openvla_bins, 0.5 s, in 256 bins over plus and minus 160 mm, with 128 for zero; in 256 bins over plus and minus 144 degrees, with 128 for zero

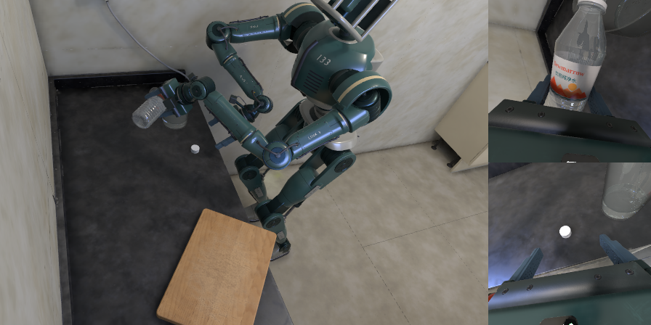R -106 -104 1341, -84 49 24, -26 -75 60, 110. L -296 -190 1211, -82 16 54, 45 78 44, 64. Camera 999, 19 -66 -73

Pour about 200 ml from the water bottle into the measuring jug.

128 128 128 128 128 128 254 126 135 136 139 132 127 125
